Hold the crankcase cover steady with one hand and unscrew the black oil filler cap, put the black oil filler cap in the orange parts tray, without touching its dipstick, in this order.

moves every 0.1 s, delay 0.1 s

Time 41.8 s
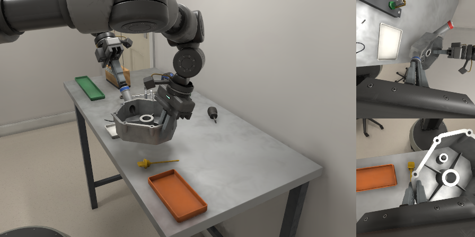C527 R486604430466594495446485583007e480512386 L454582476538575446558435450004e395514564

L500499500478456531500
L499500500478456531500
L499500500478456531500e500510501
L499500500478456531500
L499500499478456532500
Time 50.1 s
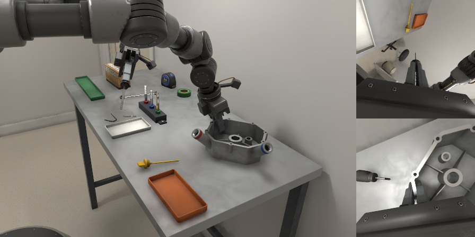C527 R533619468531594514540501408007e478524414 L457580469501536407530411466004e397535562

hold
hold
hold
hold
hold
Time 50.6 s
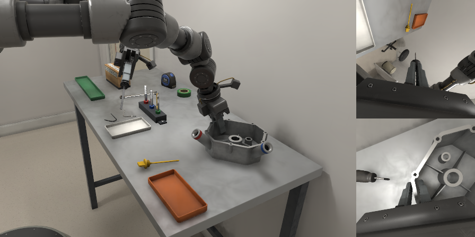C527 R533620468531594513540500408019e478525415 L457580469501536407530411466004e397535562

L500500500
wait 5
R501500499
hold
hold
hold
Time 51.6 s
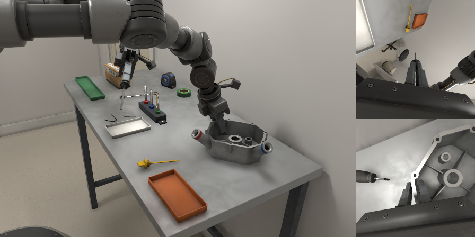C527 R534620468531594514540500408019e478525415 L458580469501536407530411466004e397535562

R499489500
R499478500
R498466500500499500500
R495460499500498500500
R487454499502493501500
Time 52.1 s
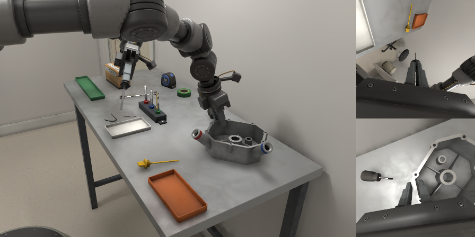C527 R533610468531594514540500409019e478516412 L458580469501536407530411466004e397535562

R477453497504488502500
R469456496505485502500
R465461495505483502500
R463464496506481502500
R463466496506480503500
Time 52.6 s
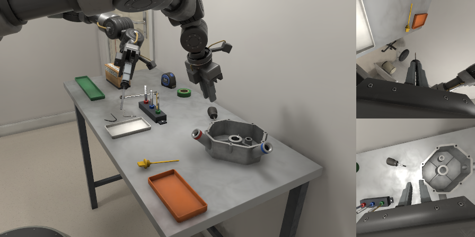C527 R519587466525593528561507421019e478501392 L457580469501536407530411466004e397535562

R462467495506481503500
R462468495506481502500
R461473495506480502500
R461478495506480503500
R462486495506481503500
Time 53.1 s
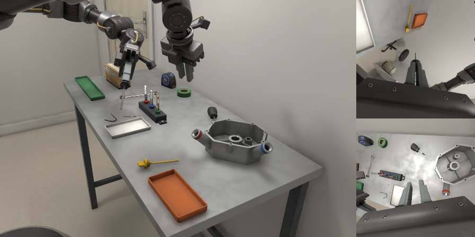C527 R500572464510589544583516447019e474495374 L457580469501536407530411466004e397535562

R463492495506481503500
R462497494506481503500e496504479
R462499494506481502500
R463501494506482502500
R465501495505483502500
